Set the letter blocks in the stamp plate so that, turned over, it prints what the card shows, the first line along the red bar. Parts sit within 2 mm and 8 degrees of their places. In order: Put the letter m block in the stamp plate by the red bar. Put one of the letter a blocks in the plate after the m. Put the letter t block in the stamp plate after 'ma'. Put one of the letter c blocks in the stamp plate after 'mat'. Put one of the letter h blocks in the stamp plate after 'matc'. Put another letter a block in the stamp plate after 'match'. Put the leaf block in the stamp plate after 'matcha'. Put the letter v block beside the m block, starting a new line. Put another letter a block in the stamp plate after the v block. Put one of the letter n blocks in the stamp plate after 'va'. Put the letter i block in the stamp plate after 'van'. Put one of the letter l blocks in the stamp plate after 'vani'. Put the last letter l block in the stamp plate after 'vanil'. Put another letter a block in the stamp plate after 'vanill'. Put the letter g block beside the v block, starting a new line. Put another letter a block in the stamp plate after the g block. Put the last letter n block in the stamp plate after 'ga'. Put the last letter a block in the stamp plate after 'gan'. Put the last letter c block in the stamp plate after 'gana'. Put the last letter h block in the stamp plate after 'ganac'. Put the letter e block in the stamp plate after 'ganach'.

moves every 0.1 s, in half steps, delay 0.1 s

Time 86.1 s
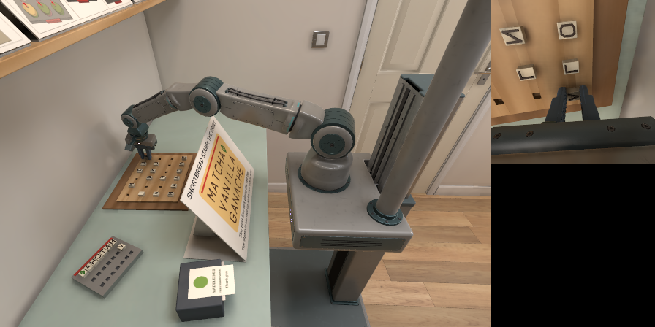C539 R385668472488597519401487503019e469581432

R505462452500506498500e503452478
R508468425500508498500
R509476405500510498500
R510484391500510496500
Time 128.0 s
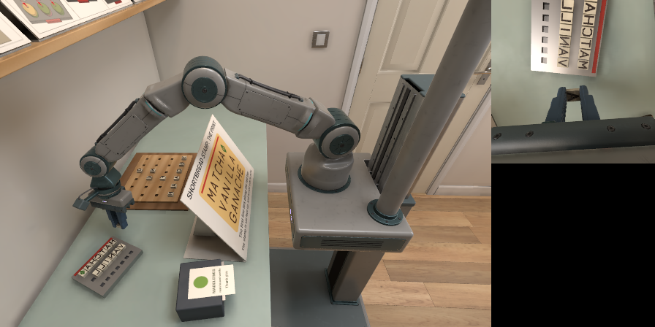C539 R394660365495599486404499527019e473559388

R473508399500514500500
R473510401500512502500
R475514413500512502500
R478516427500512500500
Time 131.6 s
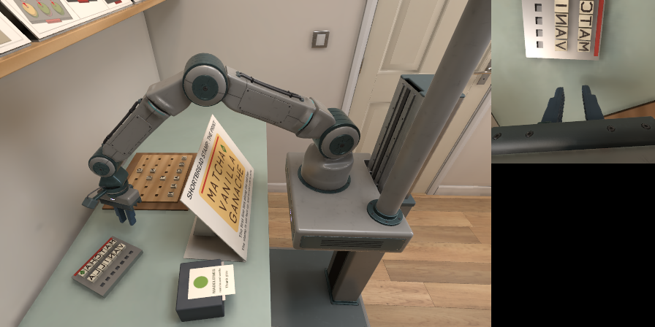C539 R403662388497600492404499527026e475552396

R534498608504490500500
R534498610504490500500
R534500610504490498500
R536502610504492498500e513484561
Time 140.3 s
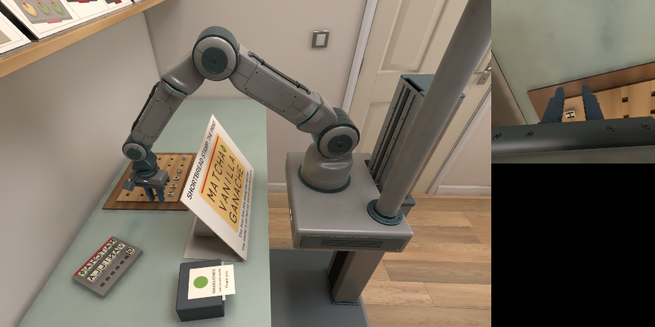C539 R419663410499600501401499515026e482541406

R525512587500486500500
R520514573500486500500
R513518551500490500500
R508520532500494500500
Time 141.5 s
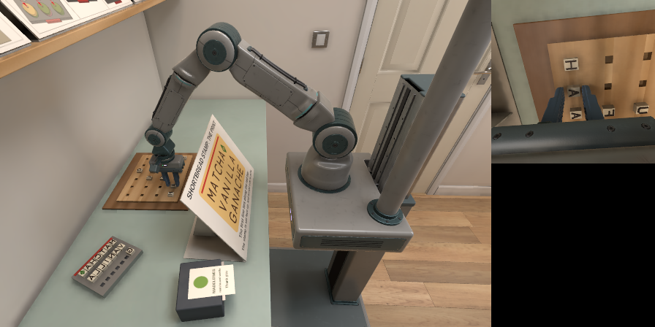C539 R424670427499600501400499504026e481544418

R500516500
R500508500
hold
hold
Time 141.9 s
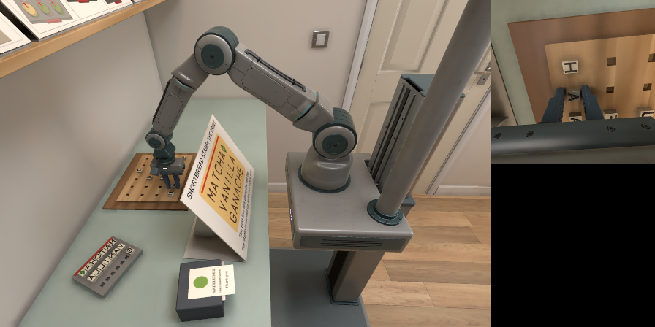C539 R424672427499600501400499504026e480545418

hold
R500500498500498500486
hold
R500500500
hold
R500492500
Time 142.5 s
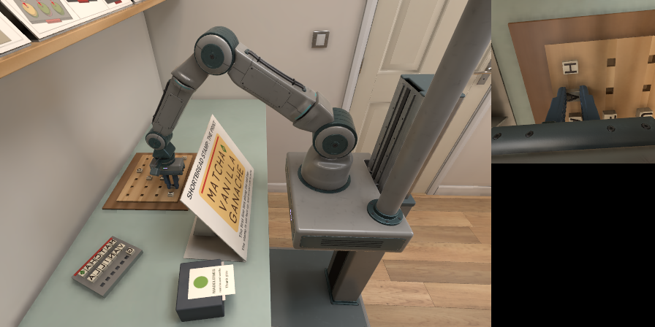C539 R424672427499600501400499503019e480545418

R500478500
R497466490500502500490
R492460470500506498500
R485464443500510498500
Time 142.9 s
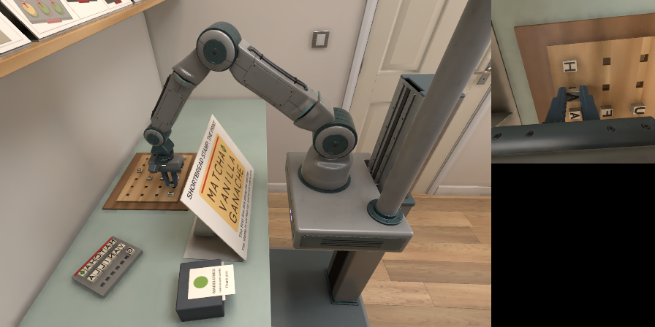C539 R423664423499600501400499506019e482542415

R478470419500512500500
R475480401500514500500
R472484393500516500500e495506438
R470490389500516500500e493512438
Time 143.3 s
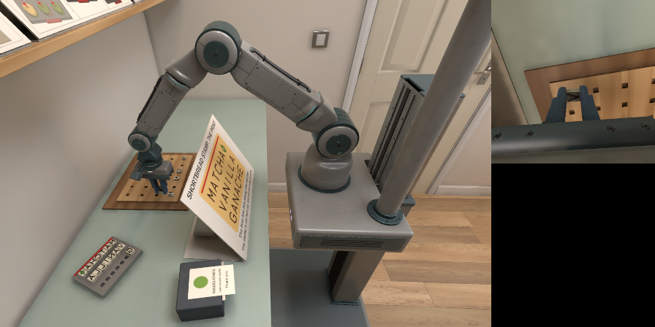C539 R417660401499600501402499517019e482541403

R470494387500514500500e491518436
R470498387500514500500
R470500387500514500500
R470504389498514500500
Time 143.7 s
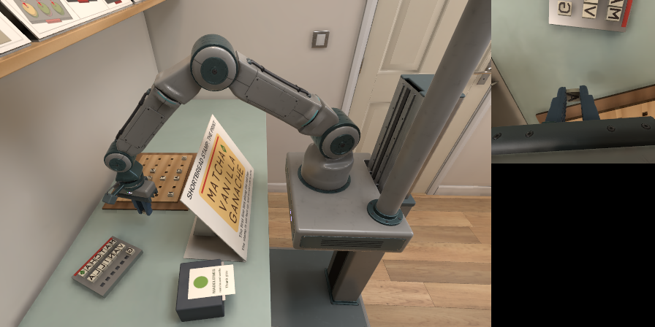C539 R410660377500600501404500528019e480546388

R470508391498516502500
R473512401500516502500
R478516415500514500500
R483518437500512500500
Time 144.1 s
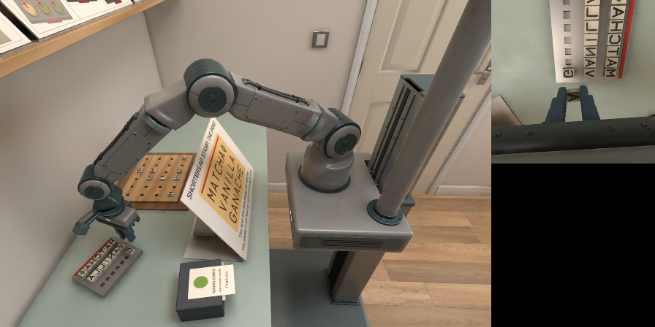C539 R405662358499600501407499537019e478556376

R490520460500508500500
R495516478498504502500
hold
R500500500500500500500
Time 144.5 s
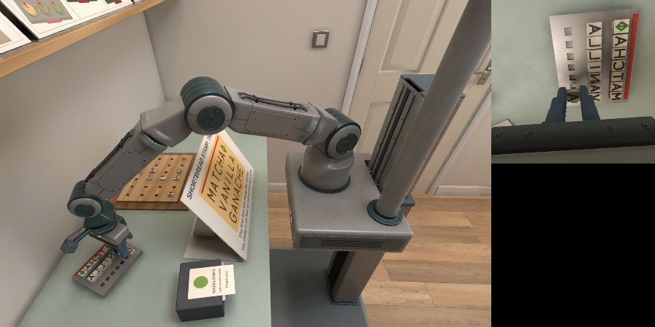C539 R404665352499600500409499541019e477560372

hold
hold
R500512502
R502522502
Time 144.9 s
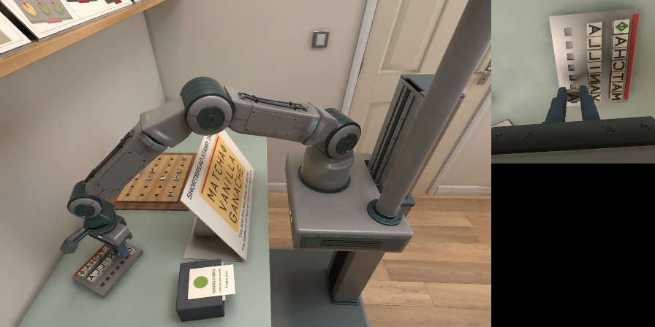C539 R404667353499600501409499541019e476561372

R500524502
R500518502
R500518502
R502518500
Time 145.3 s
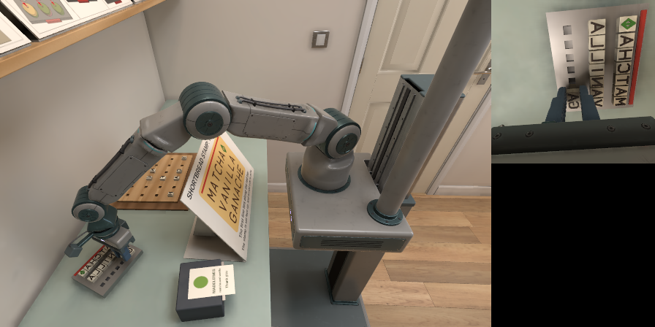C539 R404671353499600500409499541019e475563372

R500510500
R500504500
hold
hold
R500500500
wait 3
R500500500500500500515
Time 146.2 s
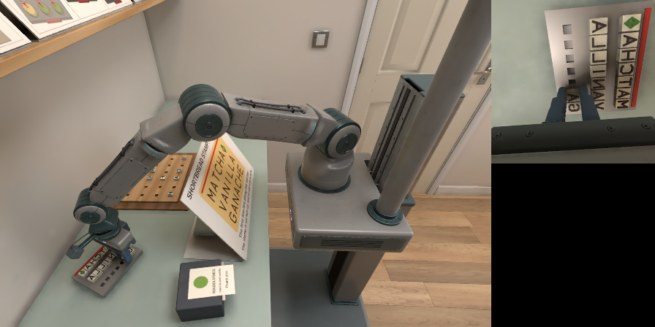C539 R404672353499600501409499541019e475564372

R500500500500500500507
hold
hold
R500496500
R500484502
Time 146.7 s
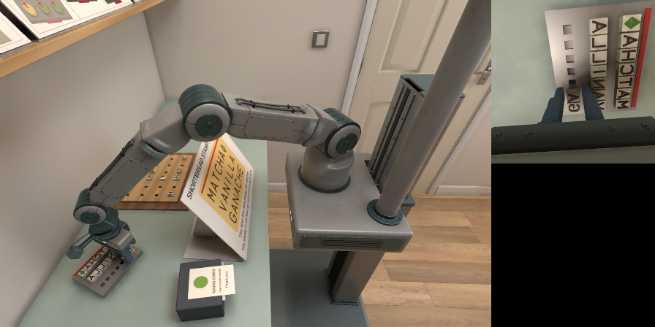C539 R404671353499600501409499541026e475564372

R501474512
R498470536500496500500
R495474562500492500500
R494478586500490500500
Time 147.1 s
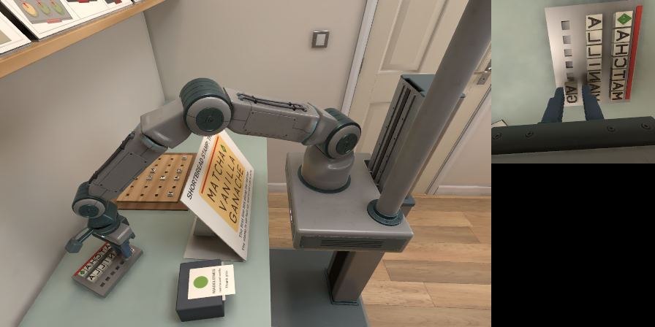C539 R403666358499600501408499539026e476559376

R493484602500488500500
R492488617500488500500
R491492627500488500500
R491492629500486500500
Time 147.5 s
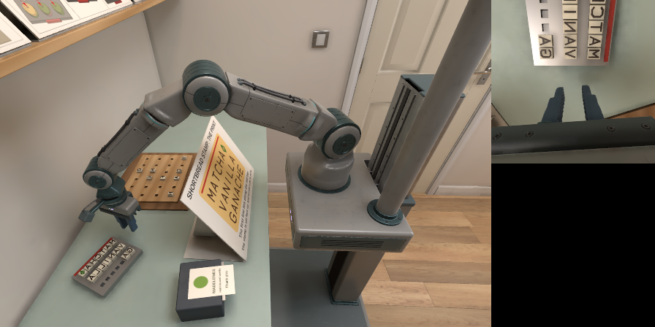C539 R402663381499600501405499531026e475554390

R491496629500486500500
R491498629502486500500
R491500631502488500500
R491504631500488500500e494518582
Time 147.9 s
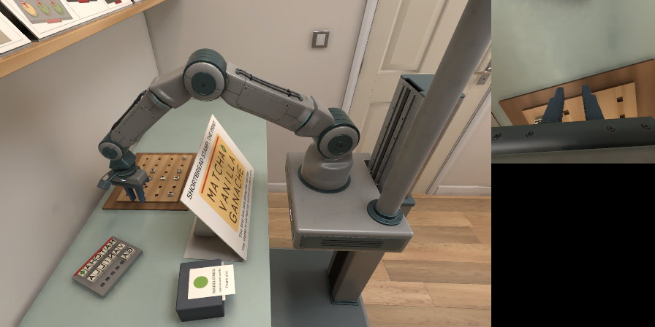C539 R400662413499600501402499520026e474554405

R491506627500488500500e494524582
R492508621500486500500
R492510607500486500500
R493514591500488500500
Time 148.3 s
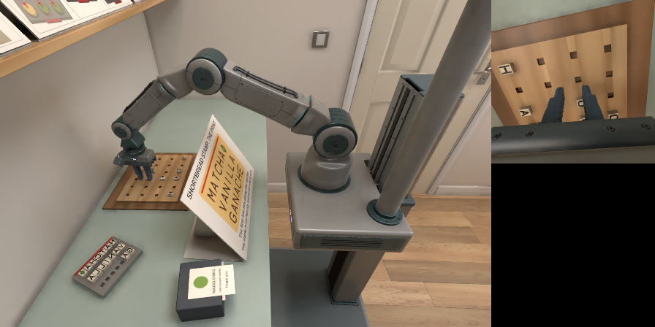C539 R398664436499600501401499511026e473560422

R496516570500490500500
R497516548502492500500
R497514528502494500500
hold
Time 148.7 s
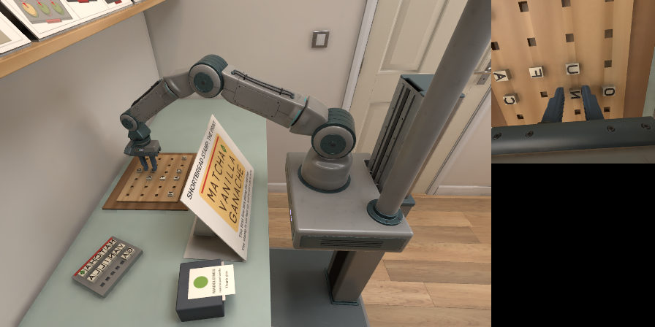C539 R397667450500600501400499504026e472566428

R500502502
hold
hold
R498508500
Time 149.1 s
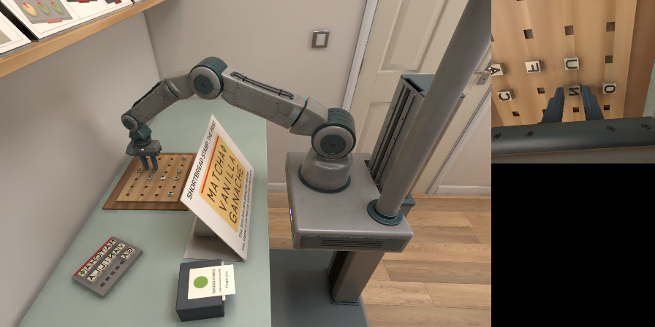C539 R397668451499600501400499503026e472566428

R498518500
R500520498
R500516498
R500510500
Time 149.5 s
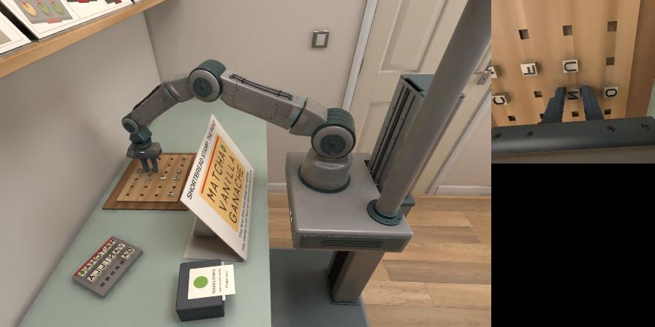C539 R397672450500600501400499503026e471569428

hold
hold
hold
R502498500500500500486
hold
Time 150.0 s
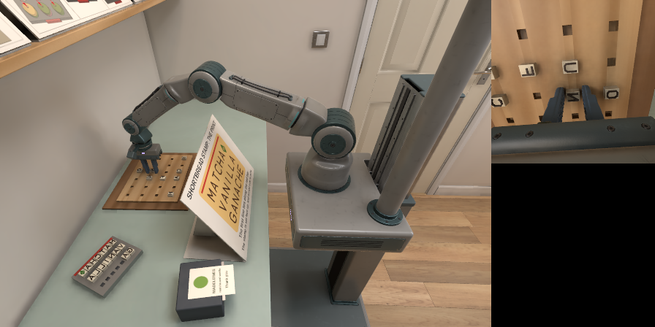C539 R397672451500600501400499503019e471569428

R500500500
hold
R500492500
R500478500
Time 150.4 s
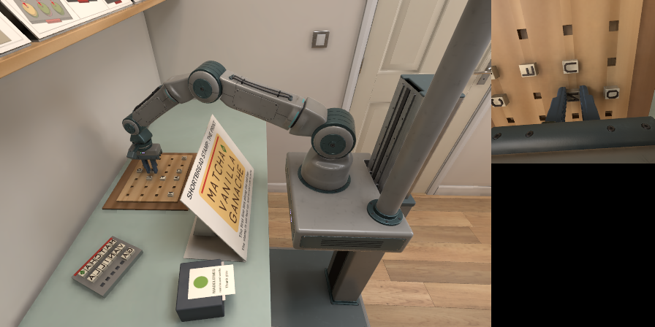C539 R397671451500600501400499503019e471569428

R501466488500502500490
R502464466500504500500
R503466438500508500500
R505472414500510500500
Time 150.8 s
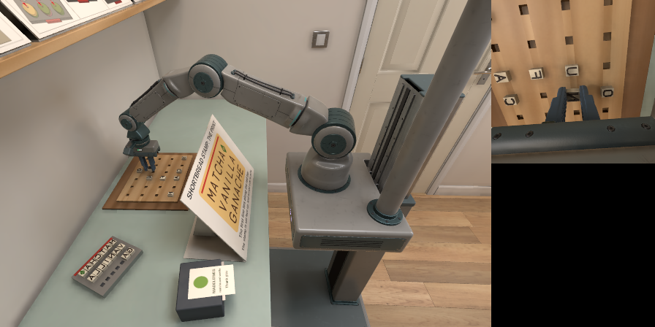C539 R398663441499600501400499508019e472562424

R505478398500510500500
R506484390500512500500
R506490388500512498500
R506492388500512498500
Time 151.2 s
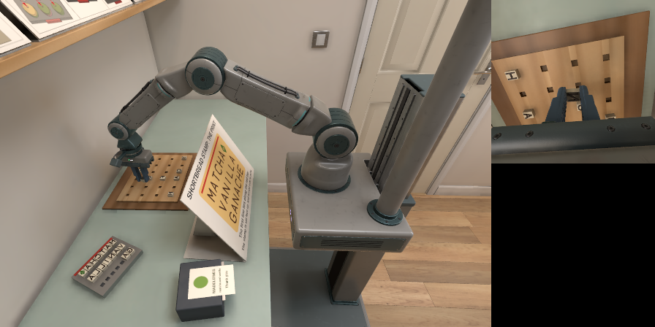C539 R399660420499600501401499515019e473555410

R506494386500512500500
R506496386500510500500e505490442
R506498386498510500500
R506500388498512500500
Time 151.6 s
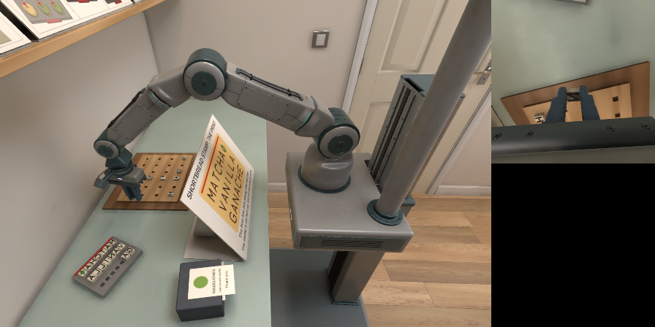C539 R400659392499600501403499525019e474553396

R506502386500512500500
R506504386500512500500
R506506388500512500500
R504510390500512500500
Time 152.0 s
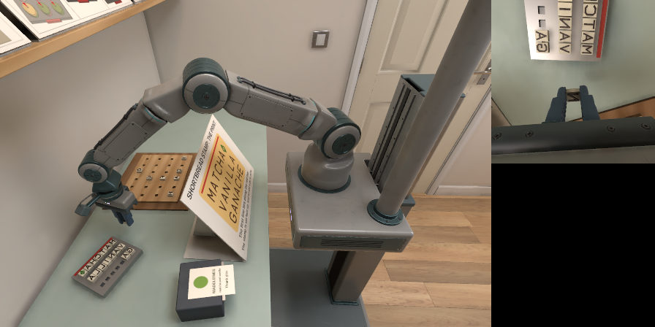C539 R401660371499600501405499532019e475556382

R505512398500510500500
R505516412500510500500
R503516436500510500500
R502518458500506500500
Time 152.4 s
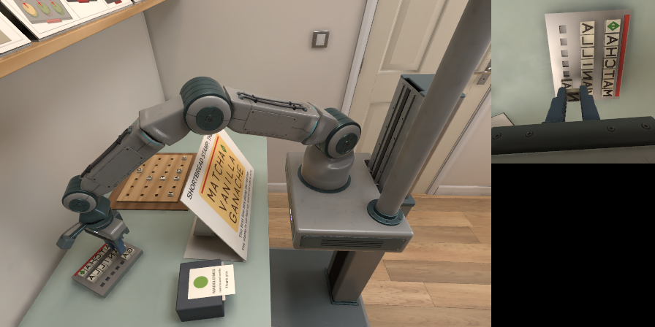C539 R402664351500600502408499540019e476562371

R501514476498504502500
R502508492
hold
hold
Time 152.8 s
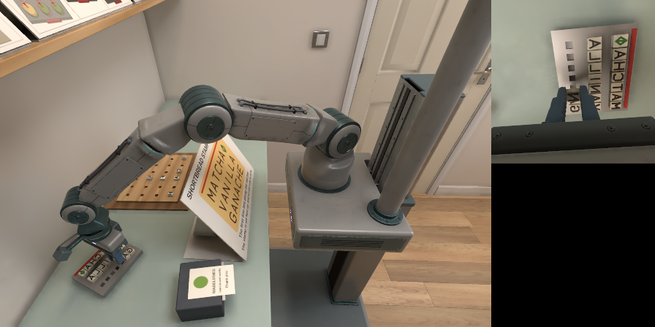C539 R402666348499600501409499541019e476563369

hold
R500510502
R500518504
R500522502
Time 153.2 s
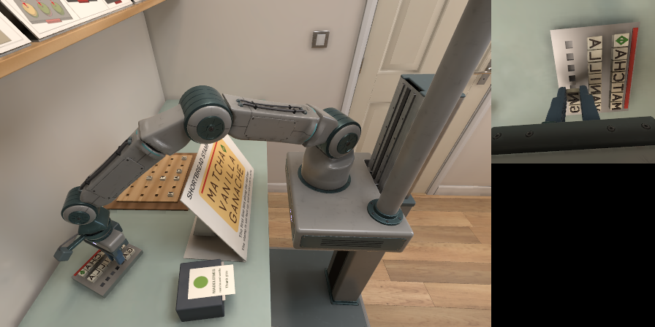C539 R402668349499600501409499541019e476564369

R502520502
R502518502502500500500
R500516500
R500512500
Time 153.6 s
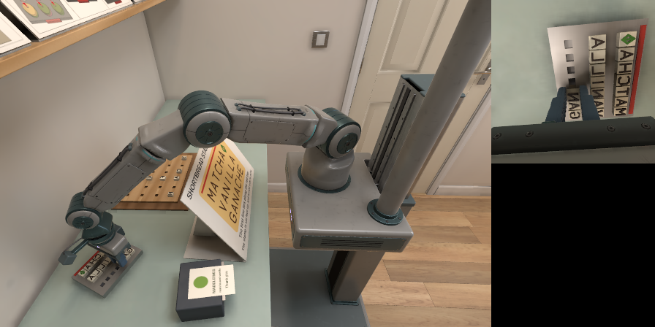C539 R402672349499600502409499541019e475567369

hold
hold
R500500500
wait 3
R500500500500500500515
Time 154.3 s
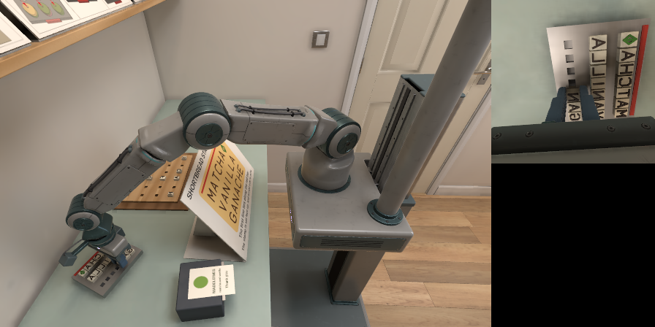C539 R402672349499600502409499541019e475567369

R500500500500500500507
hold
hold
R500494502
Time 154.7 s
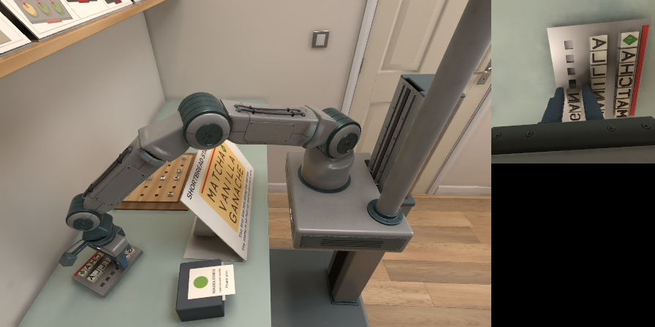C539 R402672349499600502409499541026e475567369

R500482502
R503474512500498500500
R510470534500496500500
R515472559500494500500
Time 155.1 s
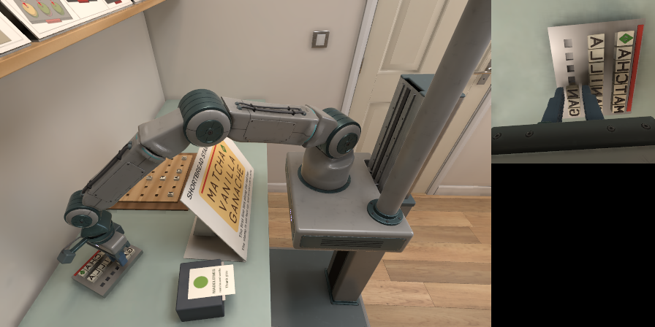C539 R402668351499600502409498540026e476562370

R520476583500490500500
R523484599500486500500
R526488609500486498500
R528490613500488498500
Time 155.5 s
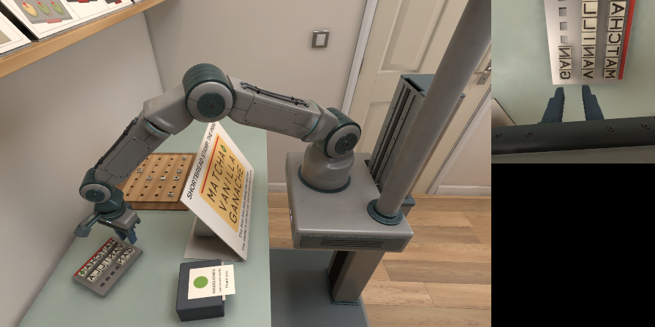C539 R408663372499600501405499532026e478551382

R530494613500488500500
R528496613500486500500
R528498613500486500500
R528500613500488500500e508480574
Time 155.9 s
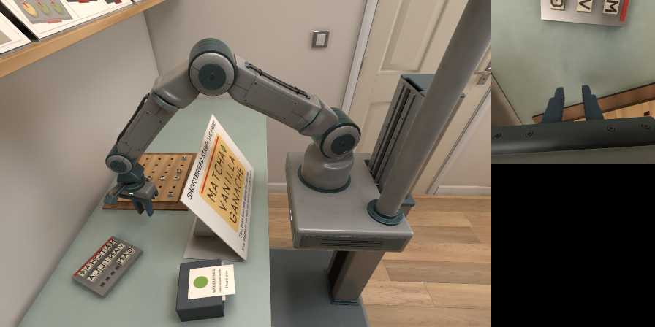C539 R414662397499600501403499522026e480544396

R528502613500488500500
R528504613500486500500
R528506611500486498500
R525510605500488500500
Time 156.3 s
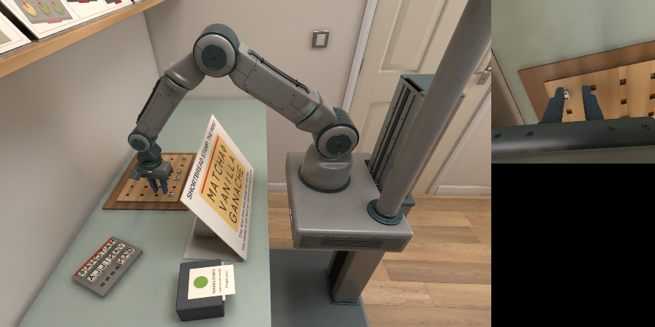C539 R419663418499600501401499513026e482542411

R523514589500488500500
R518516567500488500500
R510518546502492500500
R505516528502496500500
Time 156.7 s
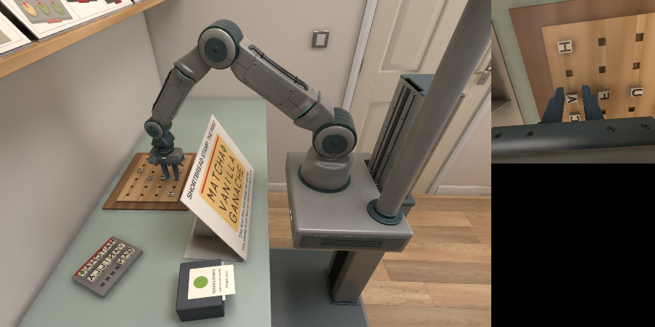C539 R424666436499600500400499505026e483543421

hold
hold
R500500500
hold
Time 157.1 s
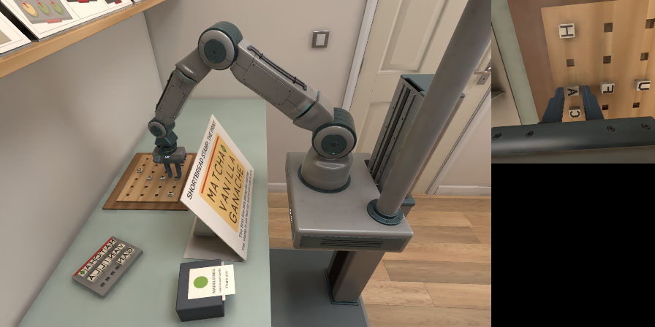C539 R424668438499600501400499504026e482544422

hold
R500510500
R502518500
R502520500
R500516500
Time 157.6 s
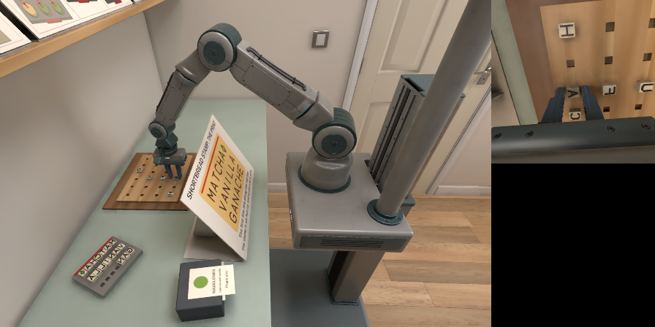C539 R425670438499600501400499504026e481545422

R500510500
hold
hold
hold
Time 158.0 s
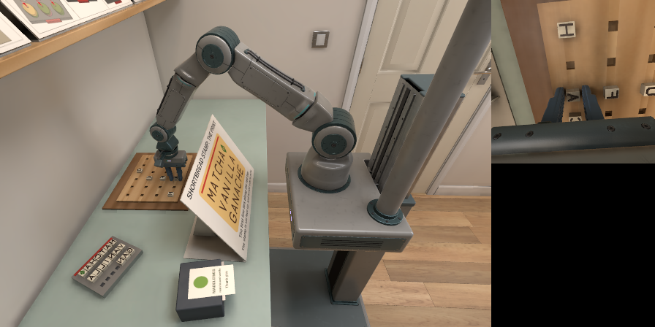C539 R425672438499600501400499504026e481546422

R500500500500500500486
hold
hold
hold
R500492500
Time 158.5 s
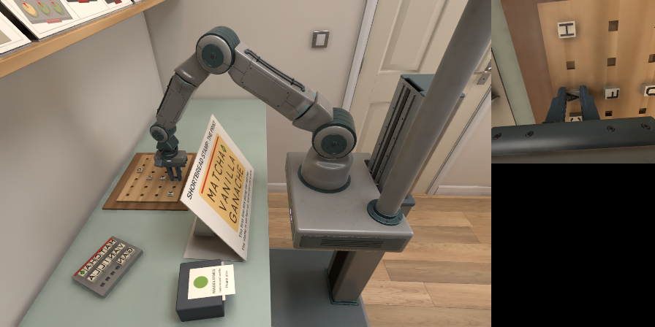C539 R425672438499600501400499504019e481546422

R500478500500500500490
R497466488
R492462468500504500500
R485466443500508498500
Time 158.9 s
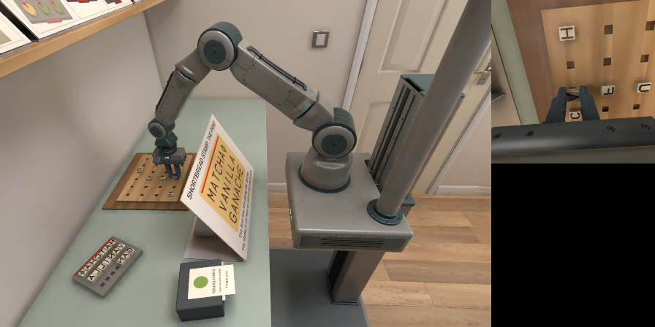C539 R423665434499600501400499506019e483543420

R478472417500510498500e500488454
R475480403500510500500
R475486397500512500500
R475490397500512500500
